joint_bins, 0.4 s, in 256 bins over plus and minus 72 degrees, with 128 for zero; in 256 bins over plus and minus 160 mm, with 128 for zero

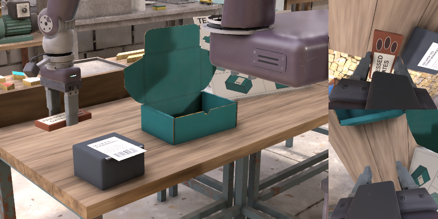R joints 5 21 72 55 0 31 -97, 447 -222 128, 0 0 -100, 100 4 0, 60. L joints 25 42 41 70 0 27 -104, 444 372 112, 0 0 -100, -98 -20 0, 55. Torso joints 856. Base. Camera -592 832 493, 77 -56 -31, -59 -81 0

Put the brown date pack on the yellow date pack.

128 128 128 128 128 128 128 163 123 125 130 132 128 125 132 140 128 128 128 128
